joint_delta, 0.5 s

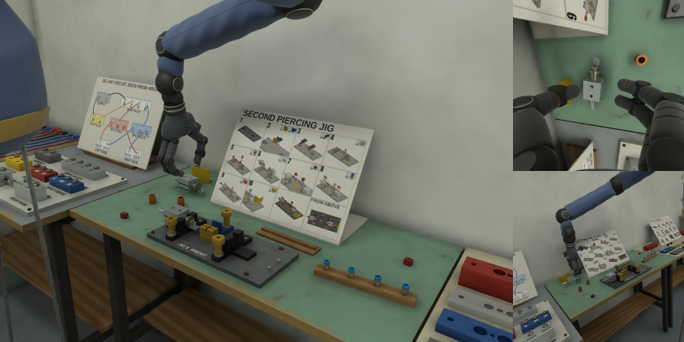R joints 80 23 -105 91 -72 -22 2, 803 -78 92, 19 -8 -98, -89 41 -21, 58, tips 0 -41 166, 15 40 167, -15 39 167. Torso joints 885. Base. Camera -317 -604 521, 91 25 -34, 27 -96 2

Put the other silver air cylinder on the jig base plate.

R487460483427526473480499t500500500i500500500m500501500 B500500500
